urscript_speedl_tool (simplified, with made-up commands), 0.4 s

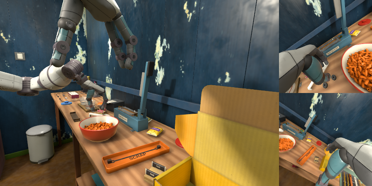R -93 -14 304, 0 100 0, 81 0 59, 119, tips 21 -14 152, 30 130 154, 6 130 155. L -245 237 796, 1 100 0, -80 0 -59, 34, tips 22 -31 153, 34 -85 154, 9 -86 154. Base. Camera 345, 0 18 98, 100 -2 0

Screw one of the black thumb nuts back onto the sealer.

right: speedl(in_tool([0.000, 0.000, 0.000, 0.00, 0.00, 0.00]), a=5)
right: rq_move(0)
right: set_thumb([0.000, 0.000, 0.000])
right: set_index([0.000, 0.000, 0.000])
right: set_middle([0.000, 0.000, 0.000])
left: speedl(in_tool([-0.005, 0.009, 0.110, 0.01, -0.01, 0.00]), a=5)
left: rq_move(183)
left: set_thumb([-0.002, 0.017, 0.006])
left: set_index([0.001, -0.003, 0.002])
left: set_middle([0.000, -0.002, 0.003])
set_base([0.000, 0.000, 0.000])
